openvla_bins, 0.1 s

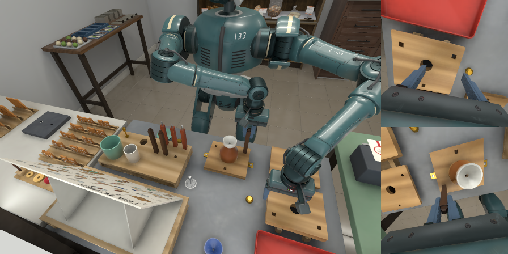R 227 28 762, 8 71 70, -94 -18 29, 15. L 290 231 616, 8 72 69, -94 -18 29, 87. Base. Camera 1418, -7 -72 -69

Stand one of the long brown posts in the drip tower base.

128 128 128 128 128 128 63 128 128 128 128 128 128 201 128 128 128
